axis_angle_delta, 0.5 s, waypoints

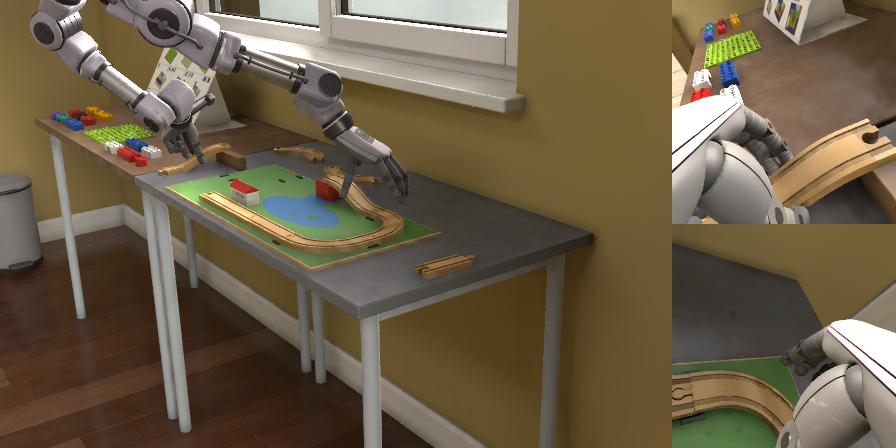R 618 74 824, 0 0 -100, 100 0 0, 96, tips 15 -12 123, 26 105 124, 5 106 125, -16 106 122, -40 102 103. L 85 518 771, 25 24 -94, 70 -71 0, 36, tips 15 -22 124, 23 -73 125, 5 -73 125, -11 -40 62, -27 -37 57. Base. Camera 888 -1535 1332, -20 92 -33, 98 20 -4

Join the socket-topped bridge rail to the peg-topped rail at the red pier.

right position: 0.0 0.0 0.0
left position: 0.9 -0.5 2.9; rotation: 0.00 0.00 -1.00 3.7; gripper: 2.1; thumb: 0.1 -1.4 -0.3; index: -0.1 0.9 -0.2; middle: 0.0 0.8 -0.2; ring: 0.0 -0.1 -0.5; little: 0.0 0.0 -0.3
